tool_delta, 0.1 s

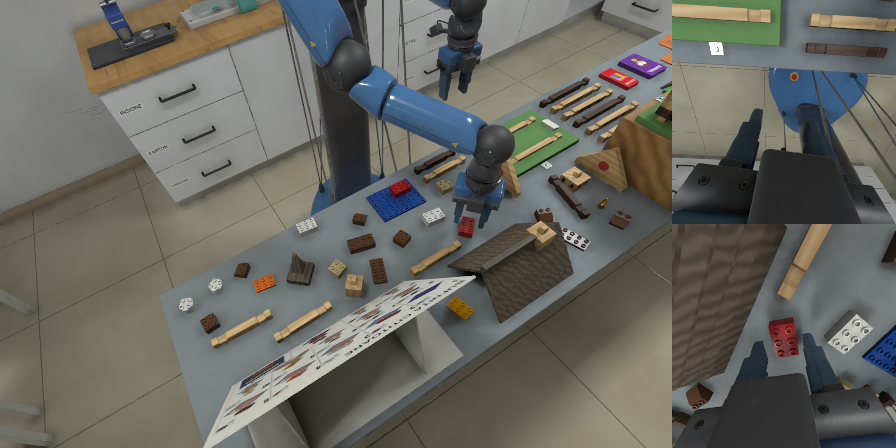R 240 704 514, 0 100 0, -94 0 35, 44. L 252 599 864, 0 100 0, -92 0 -39, 50. Base. Camera 750, -9 80 59, 99 11 0

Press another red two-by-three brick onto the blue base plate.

R500500500 L500500500 B500500500
